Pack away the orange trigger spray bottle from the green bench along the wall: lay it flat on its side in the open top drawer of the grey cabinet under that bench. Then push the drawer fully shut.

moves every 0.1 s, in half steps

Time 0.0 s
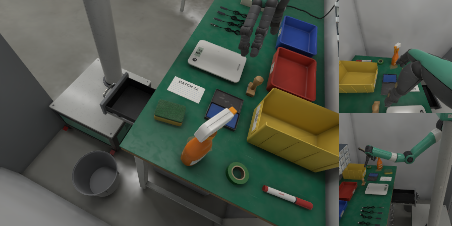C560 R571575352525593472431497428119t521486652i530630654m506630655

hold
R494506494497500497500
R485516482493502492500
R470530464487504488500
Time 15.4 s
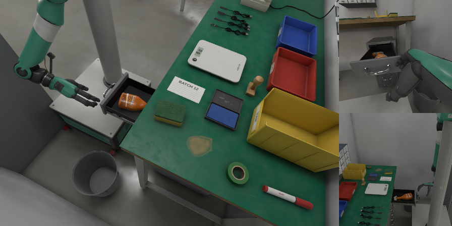C560 R421695383559577526562478425100t522498653i530618655m506618654

hold
R508500497
R522500490
R535500485
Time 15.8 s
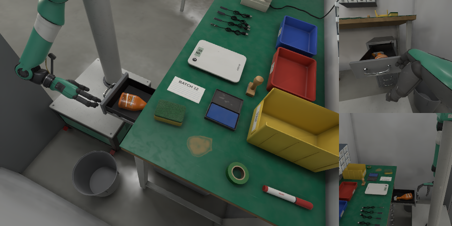C560 R424696383558577527563478425100t522498653i530618655m506618654

R540498481
R553500477
R572500470
R581500466i500506499
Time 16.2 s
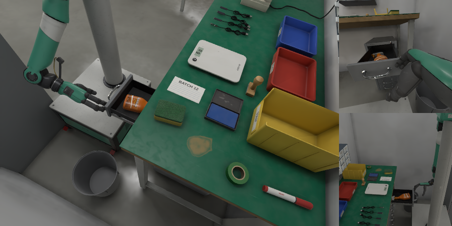C560 R435696377558577527563479425098t522498654i530614655m506618654

R581500464i500506499
R581500464i501507499
R583500464m500500501
R584500463i501507499
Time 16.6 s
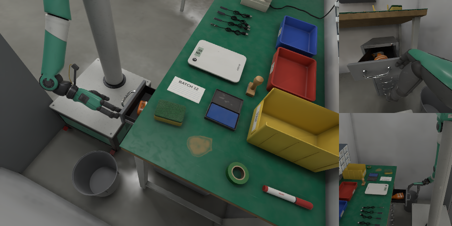C560 R452696369558577528564479426099t522498654i530616655m506618654

R588498460
R589498459
R591498457i501506499
R591498457i501506499
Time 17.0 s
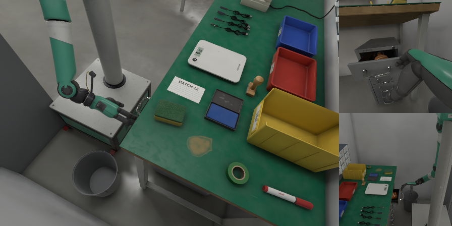C560 R472696360558577528563479425099t522498654i530617655m506618655

R587498458
R580498463i501506499
R568498469
R553498475
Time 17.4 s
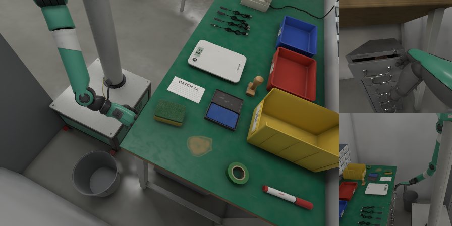C560 R489696352558577527563479425100t522498654i530619655m506618655

R539496479
R531496485
R527498486m500500499
R520502491i500497500
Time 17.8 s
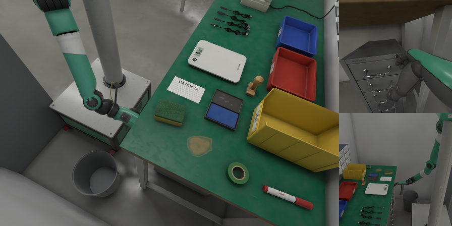C560 R497696348558577527563478425101t522498654i530620654m506618655

R512500493i500498500
Ri500502500m500501500
Ri500504500
R504500501m500504501
